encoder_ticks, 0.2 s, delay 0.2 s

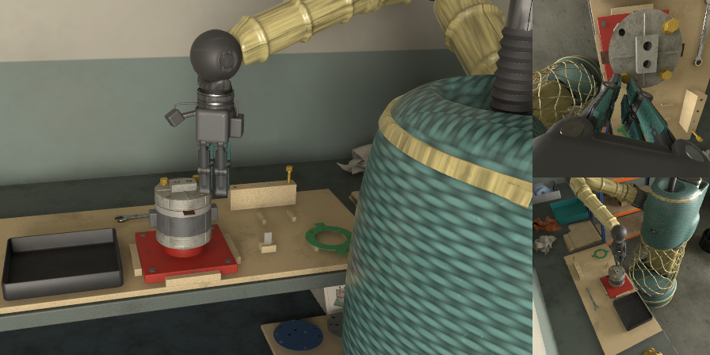R joints 124 33 65 121 113 72 37, 583 -31 179, 0 1 -100, 65 -76 0, 12. Torso joints 552. Base. Camera -247 658 642, 66 -65 -38, -69 -72 3
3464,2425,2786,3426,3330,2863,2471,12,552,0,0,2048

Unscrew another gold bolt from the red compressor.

3460,2428,2791,3425,3326,2869,2398,27,552,0,0,2048
